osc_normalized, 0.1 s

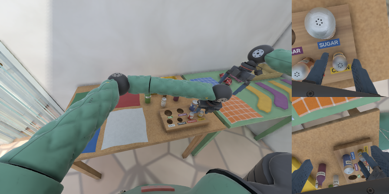R 522 -638 213, 2 29 -96, -100 5 0, 110. L 464 -472 85, 23 -11 -97, -40 -92 0, 44. Base. Head -12 42. Camera 141 -28 589, 72 -15 -68, -21 -98 -1

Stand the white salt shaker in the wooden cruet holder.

[0.000, 0.000, 0.000, 0.000, 0.000, 0.000, -1.00, 0.006, 0.011, 0.105, 0.000, 0.000, 0.000, 0.19, 0.000, 0.000, 0.000, 0.000, 0.000]
